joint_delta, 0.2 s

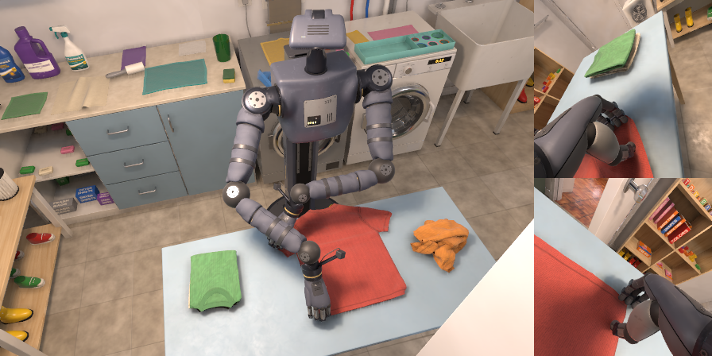R joints 58 28 -75 70 34 -54 53, 673 -167 16, 0 0 -100, 100 -1 0, 37, tips 15 21 124, 21 73 125, 4 73 125, -13 71 122, -28 73 109. L joints 52 -6 -92 85 30 -58 40, 375 -237 16, 0 -1 -100, -52 86 0, 36, tips 15 -22 124, 21 -72 125, 4 -73 125, -13 -71 122, -28 -73 109. Torso joints 731. Base. Camera 1116 -384 1237, -65 11 -75, 23 97 -6

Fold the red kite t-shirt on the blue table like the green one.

R497502500505497498504477t502520495i500490498m500495499r500497500l500497500 L500503499504500498500479t501482496i500510498m500504499r500504500l500504500
